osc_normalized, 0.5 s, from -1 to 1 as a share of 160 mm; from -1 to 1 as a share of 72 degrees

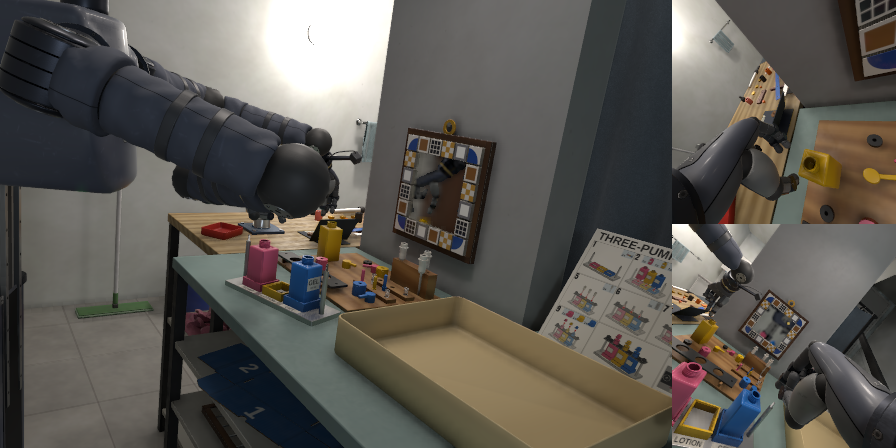R 408 84 211, 55 32 -77, 67 38 64, 0, tips 21 44 80, 17 47 124, 6 44 75, -10 40 66, -22 39 60. L 579 507 149, 0 0 -100, -46 -89 0, 39, tips 15 -19 124, 24 -74 126, 6 -74 125, -10 -40 66, -21 -39 60. Base. Camera 292 -985 456, 20 95 -22, 98 -18 12

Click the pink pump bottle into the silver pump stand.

[0.000, 0.000, 0.000, 0.000, 0.000, 0.000, 1.00, 0.000, 0.000, 0.000, 0.000, 0.000, 0.000, 0.000, 0.000, 0.000, 0.000, 0.000, 0.000, 0.000, 0.000, 0.000, 0.266, -0.338, 0.002, -0.004, -0.001, -0.067, 0.19, 0.000, 0.000, 0.000, 0.000, 0.000, 0.000, 0.000, 0.000, 0.000, 0.000, 0.000, 0.000, 0.000, 0.000, 0.000, 0.000, 0.000, 0.070]
